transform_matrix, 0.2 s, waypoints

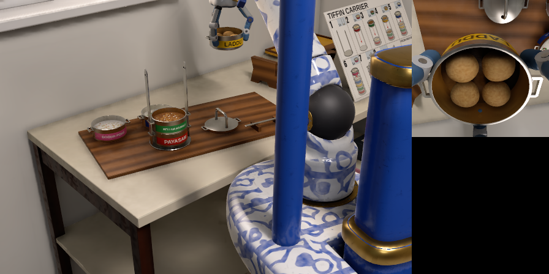R 618 -47 1095, 1 0 -100, 45 89 0, 91, tips 0 -54 147, 47 26 147, -46 26 147. Camera -723 571 1531, 82 -34 -46, -39 -92 -3
matrix: -0.894 0.448 0.005 0.618 0.448 0.894 0.001 -0.047 -0.004 0.003 -1.000 1.095; gripper: 0.091; thumb: 0.000 -0.054 0.147; index: 0.047 0.026 0.147; middle: -0.046 0.026 0.147

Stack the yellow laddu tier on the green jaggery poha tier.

matrix: -0.895 0.446 0.000 0.602 0.446 0.895 0.003 0.002 0.002 0.002 -1.000 1.113; gripper: 0.076; thumb: 0.000 -0.041 0.146; index: 0.030 0.017 0.145; middle: -0.029 0.017 0.145
